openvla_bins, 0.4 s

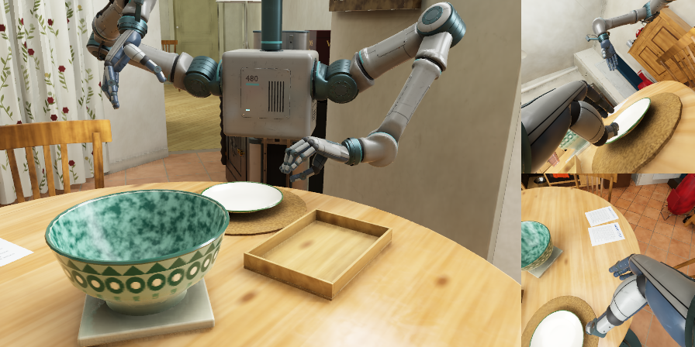R -270 -185 1016, 51 86 -3, -84 50 -20, 93, tips 15 -10 122, 21 103 119, 4 105 123, -13 105 119, -28 101 98. L 68 -4 1074, -73 69 3, 66 68 31, 18, tips 15 -31 122, 21 -64 123, 4 -64 123, -12 -64 120, -27 -66 108. Camera 1146, 0 -95 -31

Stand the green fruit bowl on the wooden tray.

110 141 101 108 96 155 192 128 142 128 128 116 131 128 115 128 128 115 128 128 119 132 120 121 100 118 126 118 105 128 136 128 128 120 128 128 120 128 128 120 128 128 120 128
